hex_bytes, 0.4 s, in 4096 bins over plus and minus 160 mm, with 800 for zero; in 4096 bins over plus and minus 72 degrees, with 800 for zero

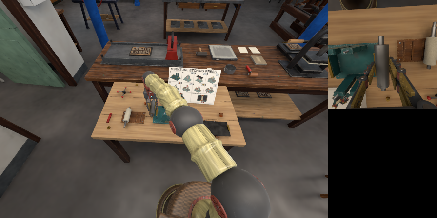R -83 765 582, 0 100 -1, -100 0 6, 39. Base. Head 13 53. Camera 898, 0 80 60, 100 0 0

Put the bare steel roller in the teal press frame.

76840E60A800800800C74800800800800800
